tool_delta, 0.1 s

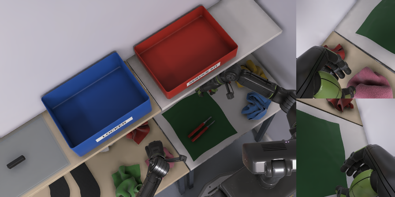R 101 1858 758, -1 100 1, -100 -1 -4, 27, tips 15 26 124, 21 68 125, 4 68 125, -12 68 121, -27 71 109. L -123 1821 461, 0 100 0, 23 0 -97, 23, tips 15 -28 124, 21 -66 126, 4 -66 125, -12 -66 122, -27 -68 110. Base. Camera 1932, -9 92 37, 100 10 0

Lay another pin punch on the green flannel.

R473496505500500483501t500500500i500500500m500500500r500500500l500500500 L500500500500500500501t500501500i500499500m500500500r500499500l500500500 B500500500
